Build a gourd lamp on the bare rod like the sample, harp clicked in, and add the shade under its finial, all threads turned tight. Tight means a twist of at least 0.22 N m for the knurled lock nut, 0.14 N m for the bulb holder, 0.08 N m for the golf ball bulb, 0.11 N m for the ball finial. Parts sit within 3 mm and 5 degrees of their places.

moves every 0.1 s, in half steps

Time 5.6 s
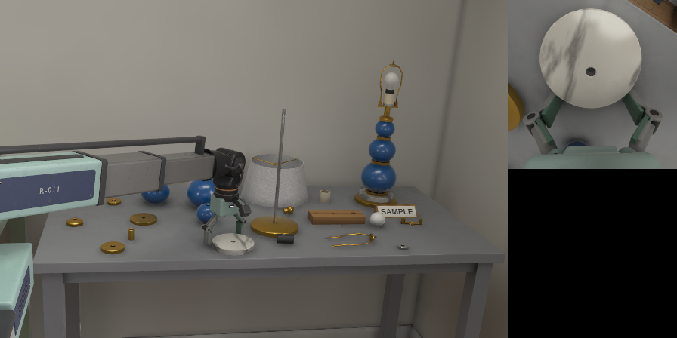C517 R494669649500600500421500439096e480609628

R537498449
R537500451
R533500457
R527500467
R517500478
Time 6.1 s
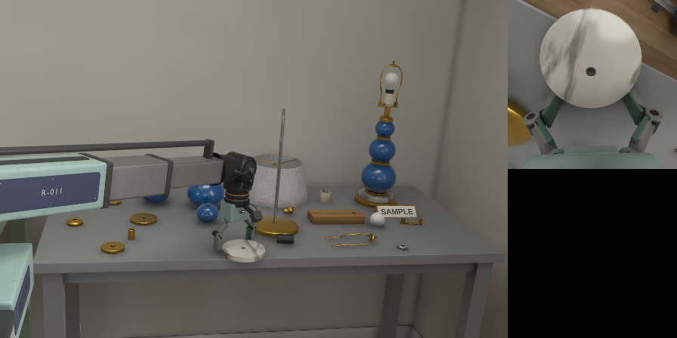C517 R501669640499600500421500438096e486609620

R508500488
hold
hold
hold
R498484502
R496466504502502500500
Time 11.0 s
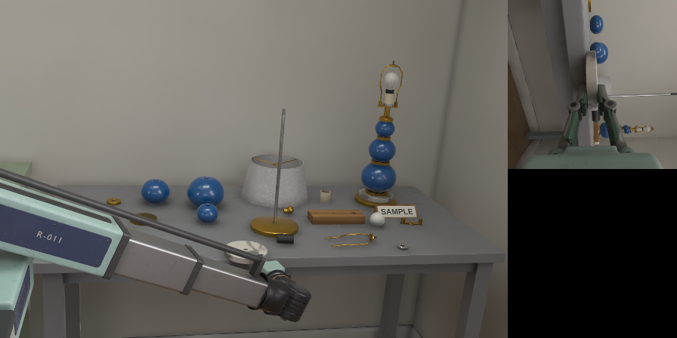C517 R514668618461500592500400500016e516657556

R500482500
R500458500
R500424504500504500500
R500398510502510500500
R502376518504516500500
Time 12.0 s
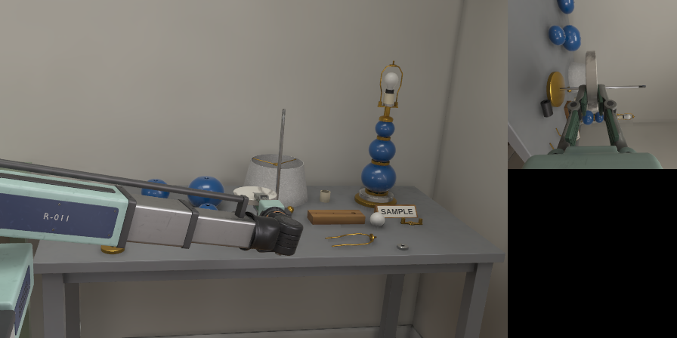C517 R516628626478501598500400501016e508624559

R517356536504526500500
R519356538504526500500
R521358540504528500500
R523358543504528500500
R523360547504530500500
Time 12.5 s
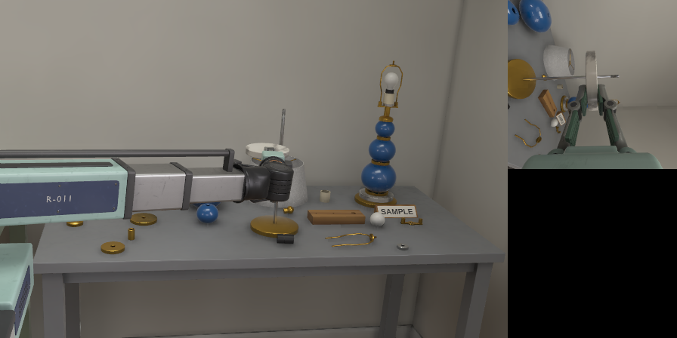C517 R520599635497501600500400501016e501599564

R525364551504532500500
R525374555502534500500
R525386561502532500500
R522404571502532500500
R520424580504530498500
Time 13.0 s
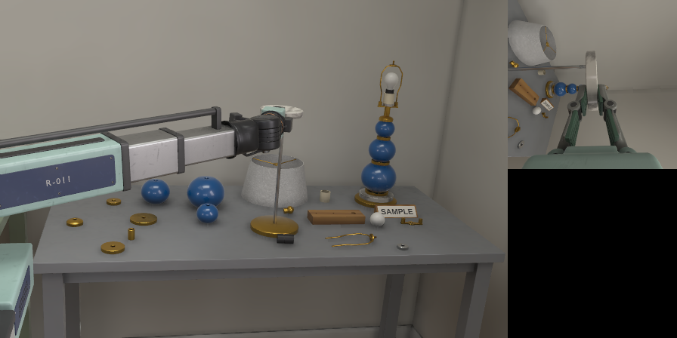C517 R525575647520501598501400501016e494578574

R514452594504528498500
R508478600502522498500
R502504592502514500500
R498520576
R497520548
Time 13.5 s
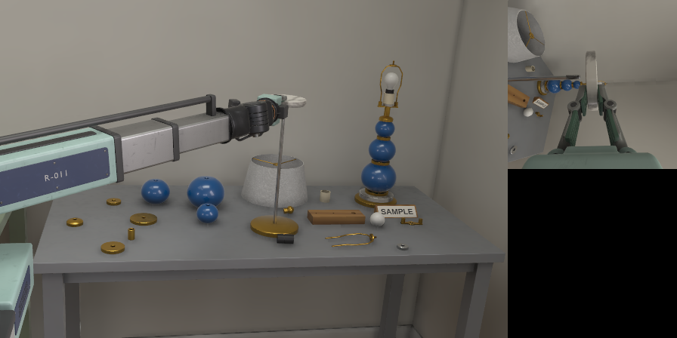C517 R526573665532500595501400500016e490574593

hold
hold
hold
hold
R500504500504500498500
R500510502
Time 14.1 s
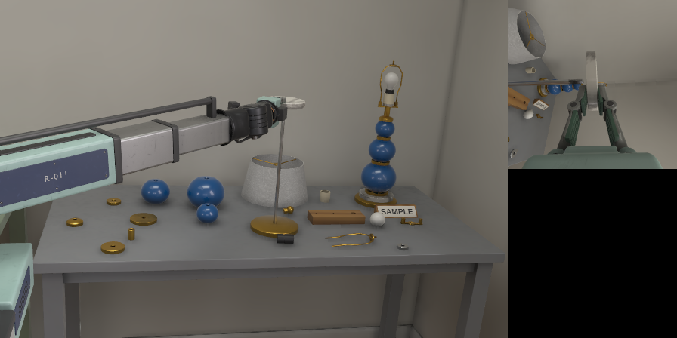C517 R525575667532500595500400500016e490576596

R500516502506500498500
R500520502
R500516500
hold
hold
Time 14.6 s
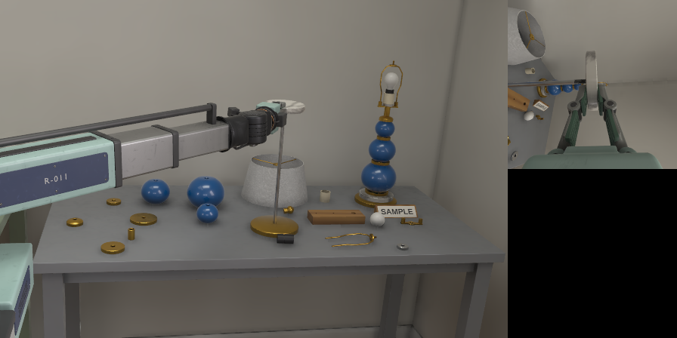C517 R525578667532498595500400498016e490580596

hold
R500516502
R500536502
R500562502
R500582502
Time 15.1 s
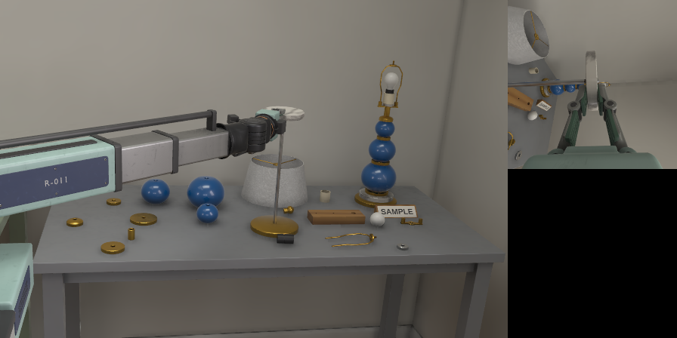C517 R525584667532498595500400498016e489584596

R500598502
R500606500
R500610500
R500612502
R500612502
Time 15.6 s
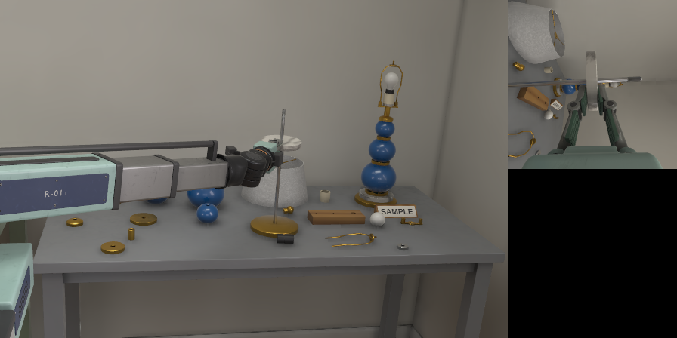C517 R525606667532498595500400498016e490603596

R500610502
R500610500
R500610500
R500612500
R500610500498500500500
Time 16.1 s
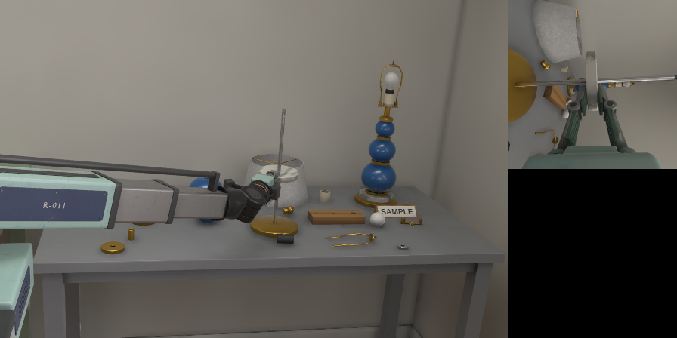C517 R525629667532498595500400498016e490623596

R500610500496500500500
R500608500492500502500
R500602500492500504500
R500590500492500504500
R500568500494500502500
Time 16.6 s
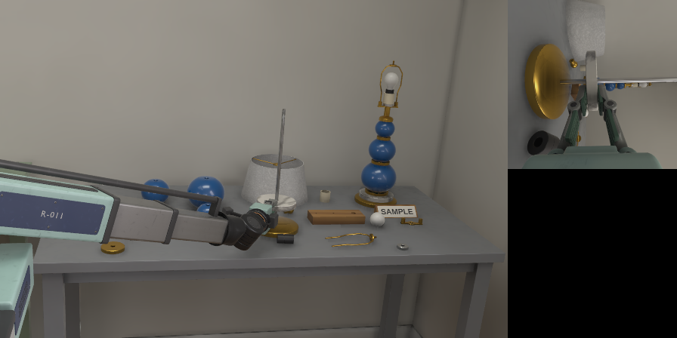C517 R525651667532504595502400504016e490639597

R500548500
R500524500
hold
hold
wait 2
R500500500500500500510
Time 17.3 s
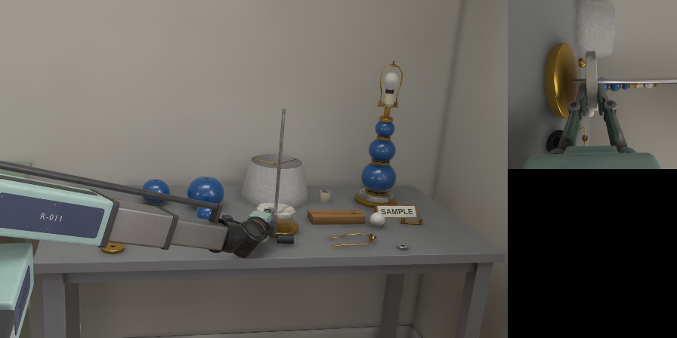C517 R525655667532506595502400505016e491643597

R500500500500500500506
hold
hold
R498498500498500502500
R498498498492500504500
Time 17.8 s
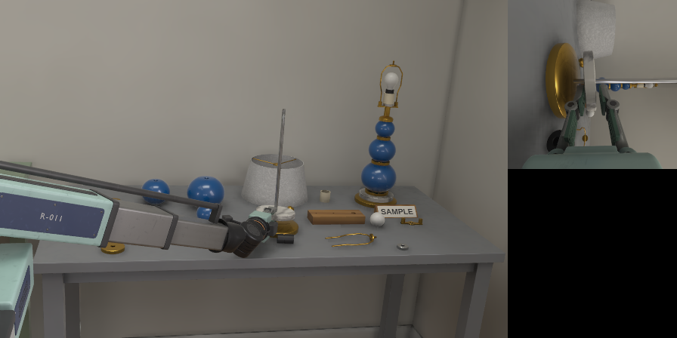C517 R525655667532506595502400506022e491643597

R498498496484500506505
R498498494480500506500
R498496494480500508507
R498496496480500508500
R500498498480500508500
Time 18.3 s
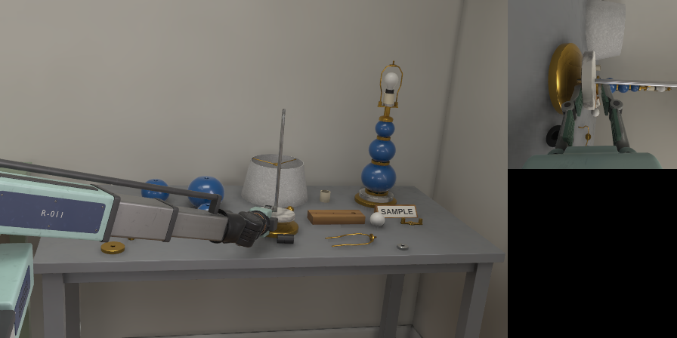C517 R525655667531519593506402518030e490637597

R500498498480500506500
R500498498480500506503
R500498498482500506500
R500500498482500508500
R500500500482500508500
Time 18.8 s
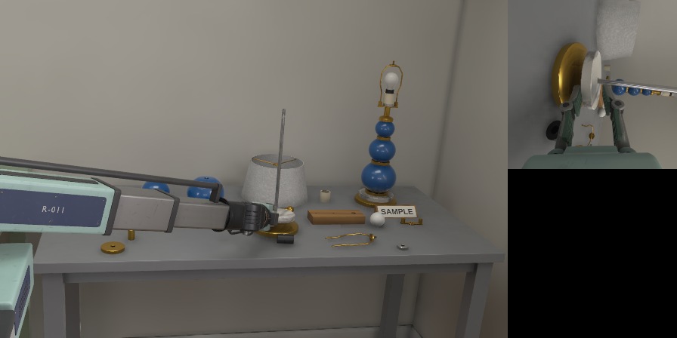C517 R525655667530533589511406532033e491630599

R500500500480500508500
R500502500478502507500
R500504500478502507500
R500504500476500507500
R500504500476500507500
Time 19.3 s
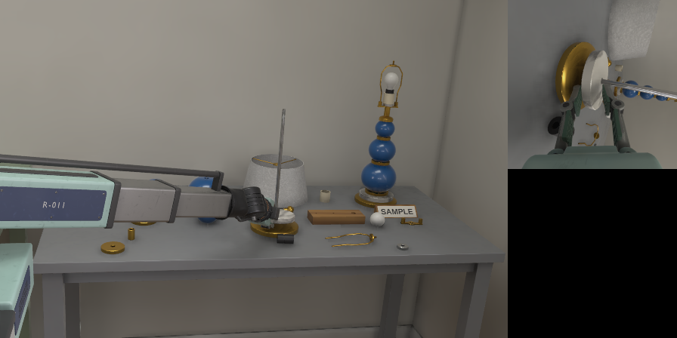C517 R525656667528548583516412546033e492623602

R500506498476500507500
R498504494480500508500
R498504490484500506500
R496502484488500504500
R492500480
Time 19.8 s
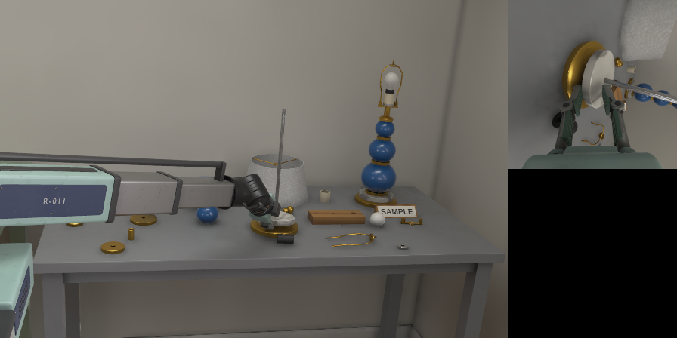C517 R525657666525560576519420557033e493618605

R491494474496500502503
R487482470
R473470469500498504514
R445456475502496508500
R408452486499490528540
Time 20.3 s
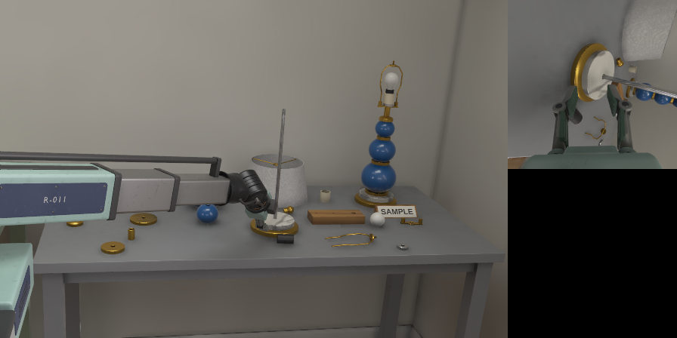C517 R521653660524562575521422559049e490614600

R370458503495484560500
R346470518486476586536
R331484530480470600500
R325498538474466597500
R323510542470464589500
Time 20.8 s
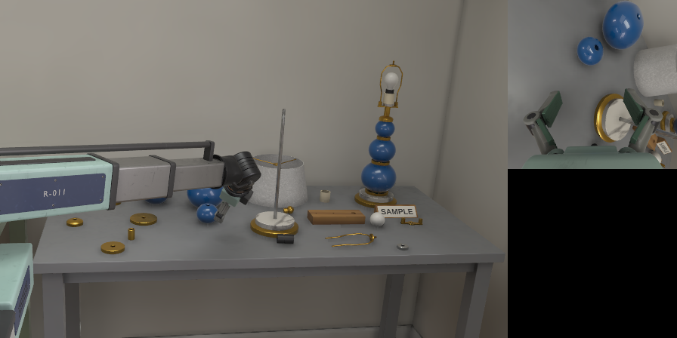C517 R491648663477569568546446570096e487606605

R325520546468462579500
R327528546466460567500
R335536544469462557500
R343544542469464549500
R367544537473470539500
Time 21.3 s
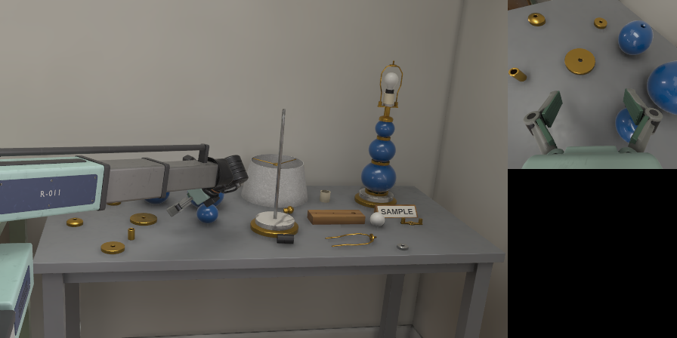C517 R456653671432561541542486590096e480615628

R395542532479476528500
R432532520488484518500
R462518511494490510500
hold
R496504502
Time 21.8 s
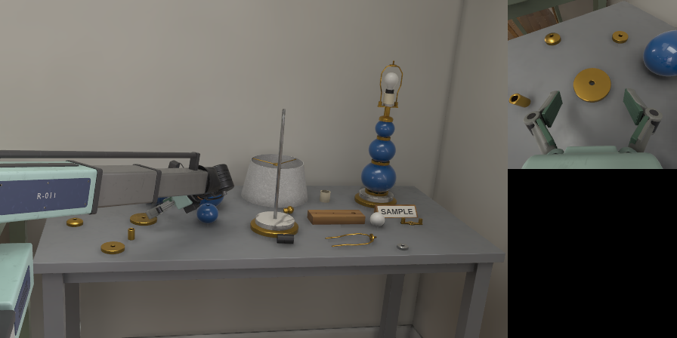C517 R442659675421554527532500595096e474623639

hold
hold
R486508506
R470518509
R456528515
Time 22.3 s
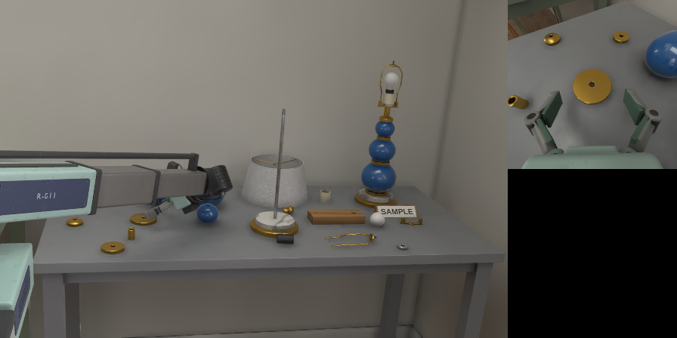C517 R440660676420554527532500595096e473624640

R450534517
R458530515
R466524513
R480514508
hold
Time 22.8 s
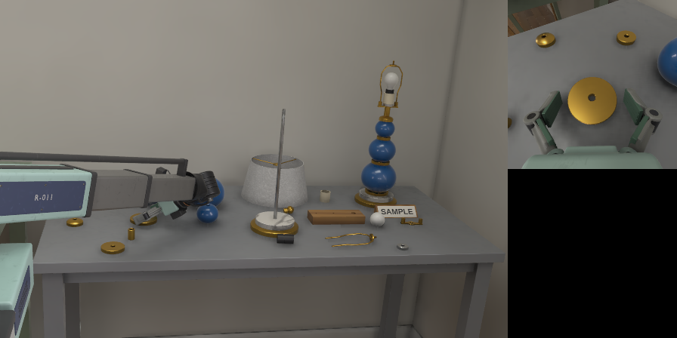C517 R432666679420554527532500595096e465629642

hold
R500500500500500500460
R500500500500500500460
R500500500500500500460
R500500500500500500460
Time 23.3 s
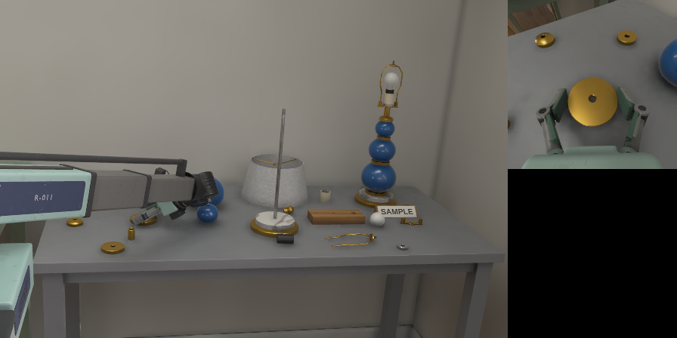C517 R432666679420554527532500595079e465629642

R500500500500500500490
R500500500500500500490
R500500500500500500490
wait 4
R500482500
R500462500
R504434498502500498500
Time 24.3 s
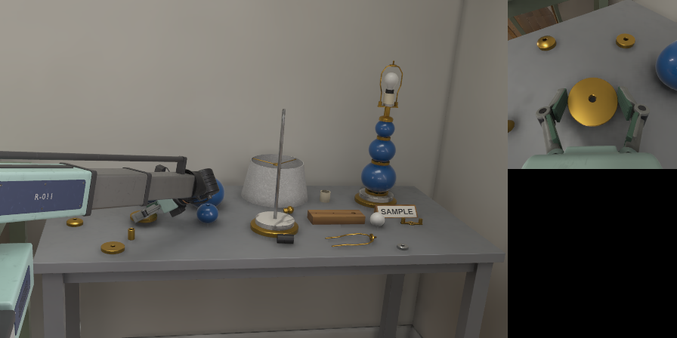C517 R432663679421554527532500595079e465627642

R512412496504502498500
R532388495506506498500
R554366493506508496500
R574354492508510496500
R588352494508510496500
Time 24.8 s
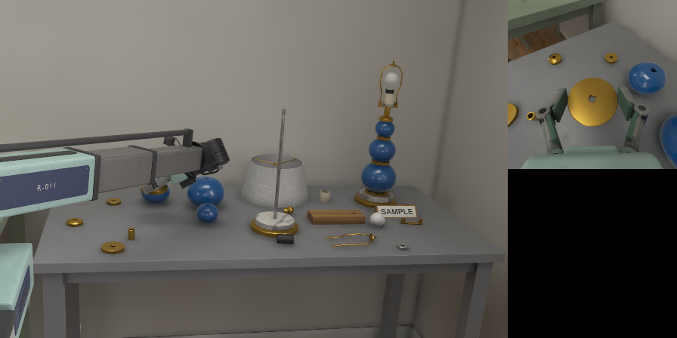C517 R441638678423556532536495593079e470607639

R598354496508512496500
R604356500508512496500
R610360503506514496500
R614364505506514496500
R618368507504514498500
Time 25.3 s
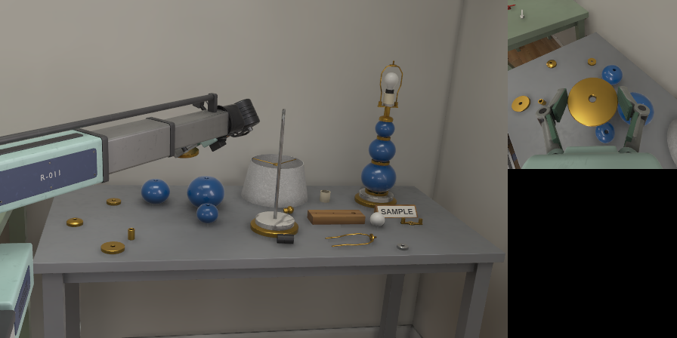C517 R463610678429556542544490589079e487581634

R622370507504512498500
R626376509504512498500
R632380509502512498500
R636388509500514500500
R642394507500514502500
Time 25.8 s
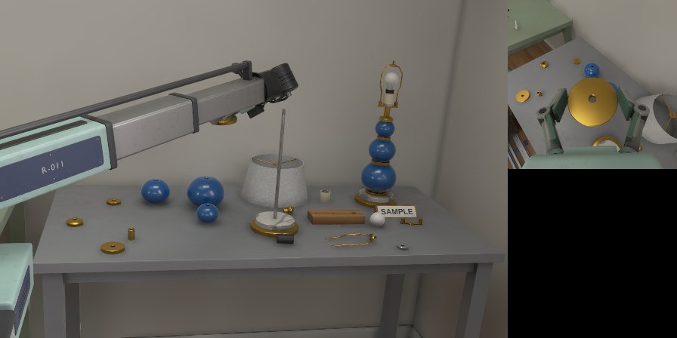C517 R489585680433556549552488585079e508559634

R648404505498514504500
R654418502496514506500
R656438498494514508500
R650460493492514510500
R626484489490512512500
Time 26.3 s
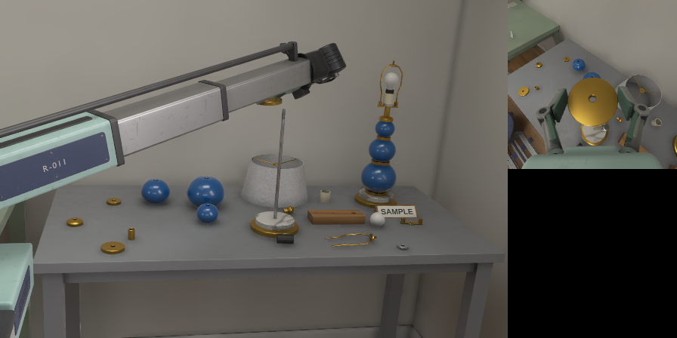C517 R520571681435555553560494580079e536545634

R592502488490508510500
R554508491494504508500
R524508495496502504500
hold
hold
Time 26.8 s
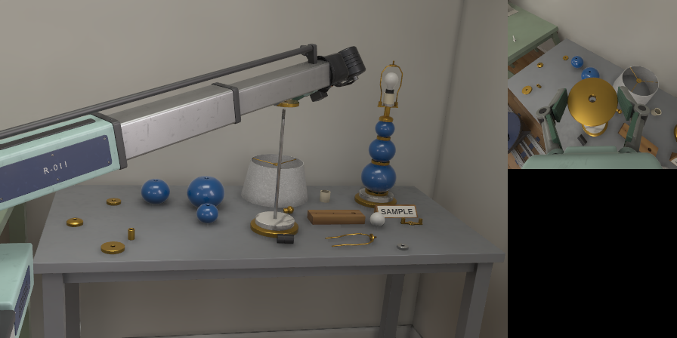C517 R529572679435554553563500578079e548546633

R500500500
hold
R500504500
R500512500
R500520500
R500526500
R500534500
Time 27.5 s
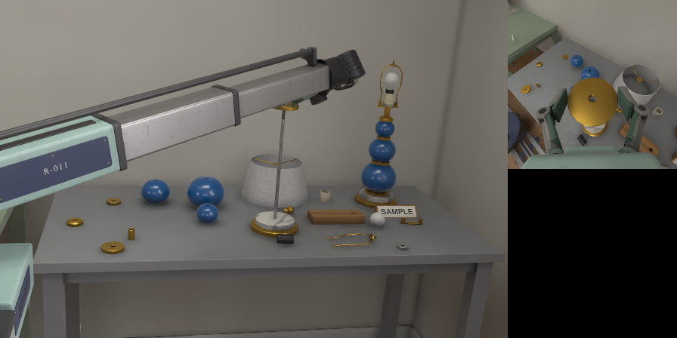C517 R529575679435554553563500578079e548548633

R500546500
R502568500
R502586500
R502602500
R502610500
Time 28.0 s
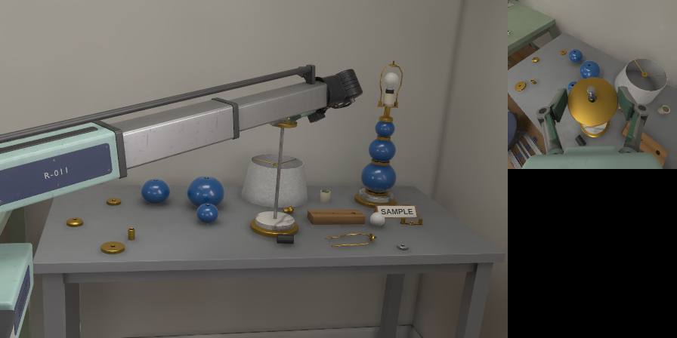C517 R529589679434554552563500578079e548561633

R502616500
R502616500
R502616500
R502614500
R502614500
